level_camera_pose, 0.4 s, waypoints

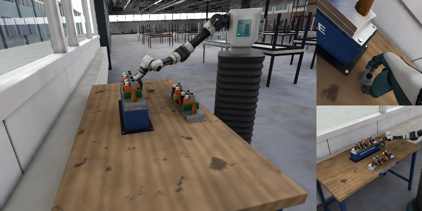R -169 414 1288, 0 100 0, -95 0 -32, 41, tips 15 19 125, 24 75 125, 6 75 126, -10 41 66, -21 39 59. Base. Camera 1327, -1 37 93, 100 4 0
R458603572500600500405500468041t500500500i500500500m500500500r500500500l500500500 B500500500

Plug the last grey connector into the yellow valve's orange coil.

R458603572500600500405500468009t500515500i500485500m500485500r500500499
